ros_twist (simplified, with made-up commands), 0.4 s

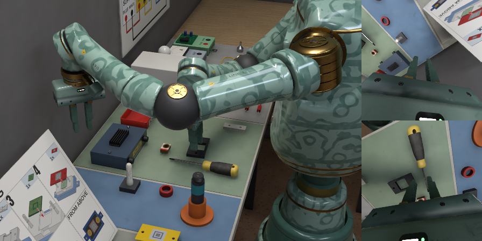R 343 105 77, -7 1 -100, 12 99 0, 28. L 569 326 227, 0 0 -100, 77 64 0, 20. Base. Camera 55 1294 900, 23 -82 -52, -96 -27 1

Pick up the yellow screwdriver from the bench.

right_twist: {linear: {x: 0.003, y: 0.008, z: -0.011}, angular: {x: 0.00, y: 0.00, z: 0.00}}
right_gripper: {position: 0.028}
left_twist: {linear: {x: 0.000, y: 0.000, z: 0.000}, angular: {x: 0.00, y: 0.00, z: 0.00}}
left_gripper: {position: 0.020}
cmd_vel: {linear: {x: 0.000, y: 0.000}, angular: {z: 0.000}}
